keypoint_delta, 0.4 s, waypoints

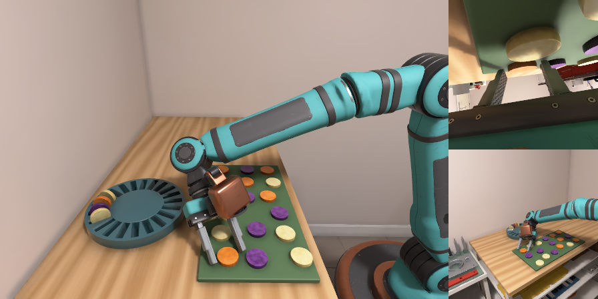R 10 427 375, 37 63 -68, 88 0 48, 58. Base. Camera 455, 1 45 89, 100 -1 0

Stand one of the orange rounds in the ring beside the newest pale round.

R500500500515501509484501492 B500500500
